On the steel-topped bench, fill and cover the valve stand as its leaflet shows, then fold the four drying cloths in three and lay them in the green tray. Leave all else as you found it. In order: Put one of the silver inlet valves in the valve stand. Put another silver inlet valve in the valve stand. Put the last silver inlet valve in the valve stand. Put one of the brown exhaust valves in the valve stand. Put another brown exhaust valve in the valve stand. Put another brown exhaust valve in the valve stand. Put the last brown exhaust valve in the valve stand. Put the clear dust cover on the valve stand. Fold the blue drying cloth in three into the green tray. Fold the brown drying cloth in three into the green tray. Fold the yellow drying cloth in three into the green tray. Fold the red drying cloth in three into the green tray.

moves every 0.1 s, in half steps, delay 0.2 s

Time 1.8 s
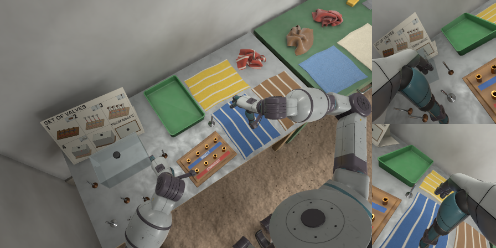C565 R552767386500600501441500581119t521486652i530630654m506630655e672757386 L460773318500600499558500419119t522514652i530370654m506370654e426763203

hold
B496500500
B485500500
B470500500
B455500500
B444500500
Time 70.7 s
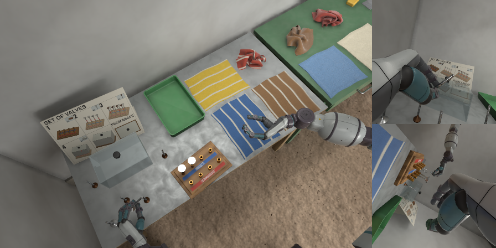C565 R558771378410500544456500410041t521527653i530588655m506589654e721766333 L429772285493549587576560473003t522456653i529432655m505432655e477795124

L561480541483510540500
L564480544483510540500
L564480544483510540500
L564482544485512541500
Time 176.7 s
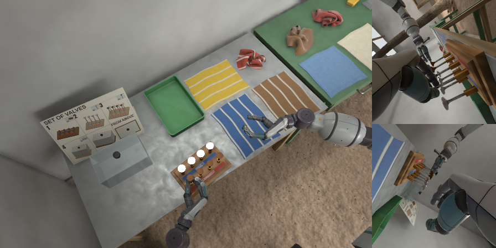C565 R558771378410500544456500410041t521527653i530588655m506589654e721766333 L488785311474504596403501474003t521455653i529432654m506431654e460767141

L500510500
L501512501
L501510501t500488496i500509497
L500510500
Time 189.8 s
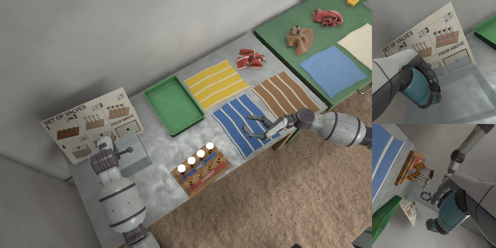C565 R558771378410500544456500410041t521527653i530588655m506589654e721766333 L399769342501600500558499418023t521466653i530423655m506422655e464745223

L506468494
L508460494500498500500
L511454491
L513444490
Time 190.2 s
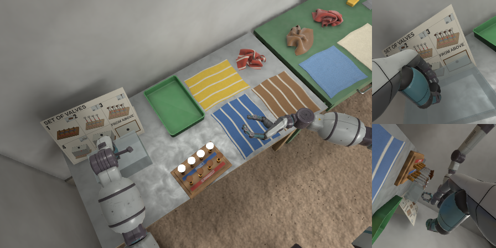C565 R558771378410500544456500410041t521527653i530588655m506589654e721766333 L400766341501600500558500418023t521466653i530423655m506422655e464744222

L514438489
L520434489
L524432487500498500500
L528434489
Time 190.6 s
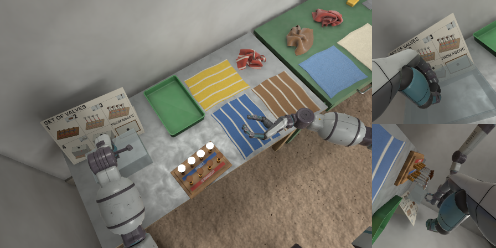C565 R558771378410500544456500410041t521527653i530588655m506589654e721766333 L403755339501600500559500419023t521466653i530423655m506422655e463739221

L537440489499498501500e497476489
L545448491e497480486
L551452491499498499500e497482486
Re501500499 L555458493e496488487
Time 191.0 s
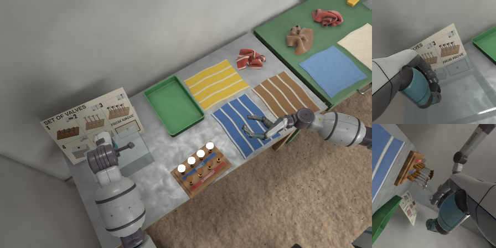C565 R558771378410500544456500410041t521527653i530588655m506589654e721766333 L409744337500600500560500420023t521466653i530423655m506422655e462735219

L558464493499496499500
L561466493
L562468494500496500500
L562474494
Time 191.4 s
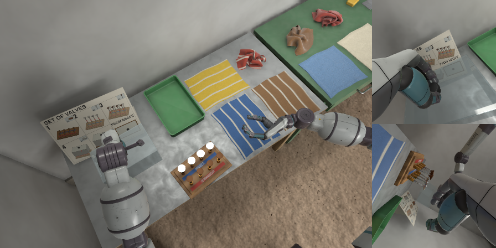C565 R558771378410500544456500410041t521527653i530588655m506589654e721767333 L420737336500600500562500421023t521466653i530423655m506422655e461734216

L565480494
L565486494499498499500
L566490496
L566492498499498499500e500498494
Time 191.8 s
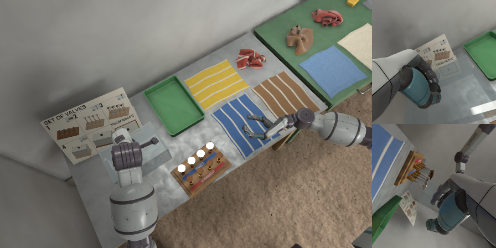C565 R558771378410500544456500410041t521527653i530588655m506589654e721767333 L433733335500600500563500422023t521466653i530423655m506422655e461734215

L566494498499498499500
L568494497499496499500
L568498497
L566498498
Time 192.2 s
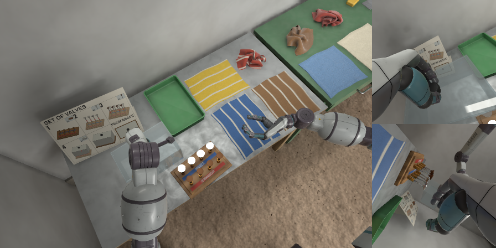C565 R558771378410500544456500410041t521527653i530588655m506589654e721766333 L446732334500600500564500423023t521466653i530423655m506422655e461735215

L566500498500498500500
L566498498
L566498498499498499500
L566498498499498499500e504496510
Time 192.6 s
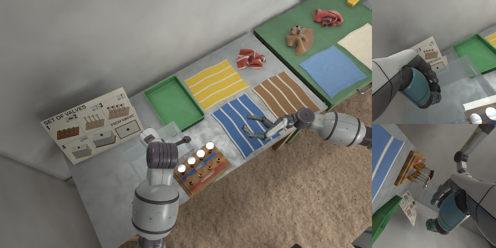C565 R558771378410500544456500410041t521527653i530588655m506589654e721766333 L459733334500600500566500425023t521466653i530423655m506422655e461736216

L568498497e504496510
L568498497500498500500e507496516
L566496498e507498516
L566500498499498499500
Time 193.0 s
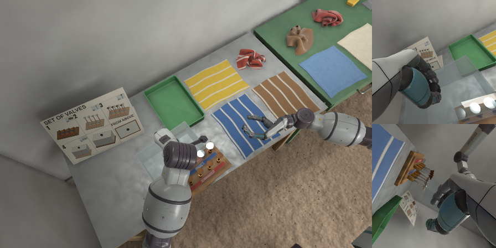C565 R558771378410500544456500410041t521527653i530588655m506589654e721766333 L472733334500600500566500425023t521466653i530423655m506422655e462736218

L565502497499498499500e507494516
L564500498499498499500e506476508
L559502497500498500500e504472504
L552504496e506480508
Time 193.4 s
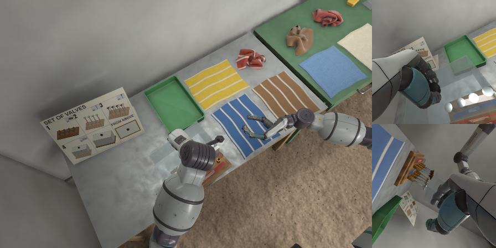C565 R558771378410500544456500410041t521527653i530588655m506589654e721766333 L486734334500600500568500426023t521466653i530423655m506422655e463734221

L544506498500498500500e504488507
L537506500e503482503
L530506499e501478499
L524502499e501482499
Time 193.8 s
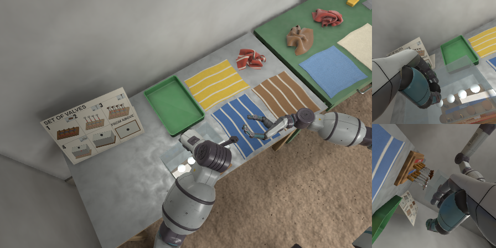C565 R558771378410500544456500410041t521527653i530588655m506589654e721766333 L496736333500600500569500427023t521466653i530423655m506422655e464731222

L517502497e501492501
L513500499e501494501
Le500500500
hold
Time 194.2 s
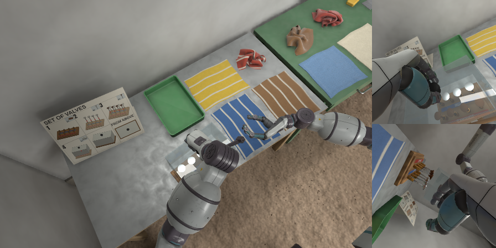C565 R558771378410500544456500410041t521527653i530588655m506589654e721767333 L500737333500600500569500427023t521466653i530423655m506422655e464729222

hold
hold
L500502500i499519493
L500510500
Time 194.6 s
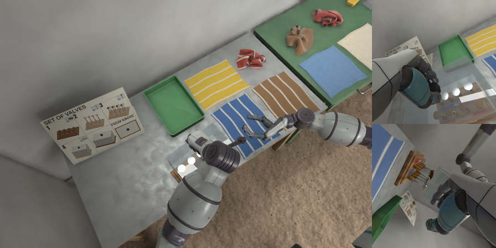C565 R558771378410500544456500410041t521527653i530588655m506589654e721766333 L500738333500600500569500427023t521466653i530423655m506422655e464729222

L500522500
L500530500
L500534500
L500534500
